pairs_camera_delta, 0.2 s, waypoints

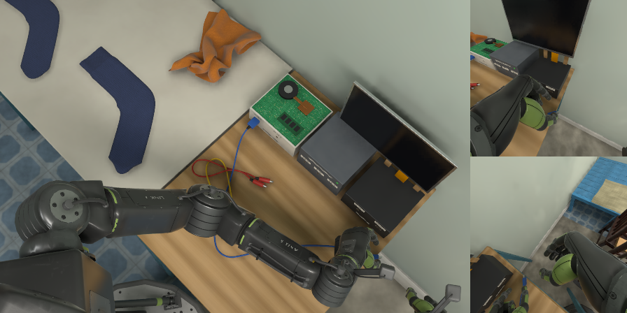R 374 288 1086, -5 -31 95, 81 54 22, 26, tips 15 26 124, 21 67 125, 4 67 126, -12 68 122, -28 70 109. L 316 215 1200, 59 34 73, -2 91 -41, 17, tips 15 -25 124, 15 -70 126, 6 -43 74, -10 -40 66, -21 -39 59. Base. Camera 1294, 0 -36 -93

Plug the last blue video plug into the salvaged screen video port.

R: position x=-1 y=+0 z=+1 rotation rx=+0.0 ry=+0.0 rz=-0.2 grip=+1 thumb thumb_x=+0 thumb_y=+0 thumb_z=+0 index index_x=+0 index_y=+0 index_z=+0 middle middle_x=+0 middle_y=+0 middle_z=+0 ring ring_x=+0 ring_y=+0 ring_z=+0 little little_x=+0 little_y=+0 little_z=+0 | L: position x=+0 y=+13 z=+29 rotation rx=+0.5 ry=+0.0 rz=+0.3 grip=-1 thumb thumb_x=+0 thumb_y=+0 thumb_z=+0 index index_x=+1 index_y=+1 index_z=+0 middle middle_x=+0 middle_y=+0 middle_z=+0 ring ring_x=+0 ring_y=+0 ring_z=-1 little little_x=+0 little_y=+0 little_z=+0 | base forward=+0 left=+0 turn_left=+0.0
